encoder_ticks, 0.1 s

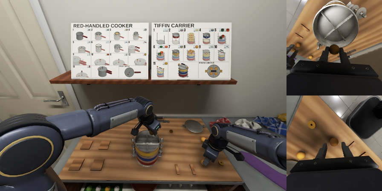R joints 23 9 7 113 -25 55 -48, 365 -347 70, 0 0 -100, -71 70 0, 47. L joints -41 27 -4 91 -14 55 -3, 451 -51 193, 24 -24 -94, 72 69 1, 33. Torso joints 436. Base. Head 0 31. Camera 62 -1 653, 86 0 -51, 0 -100 0
2310,2148,2124,3335,1766,2671,1501,47,1579,2356,2006,3083,1891,2675,2011,33,436,0,0,2048,2048,2398

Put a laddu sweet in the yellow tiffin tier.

2310,2148,2124,3335,1766,2671,1501,47,1580,2356,2006,3088,1891,2670,2011,31,436,0,0,2048,2047,2400
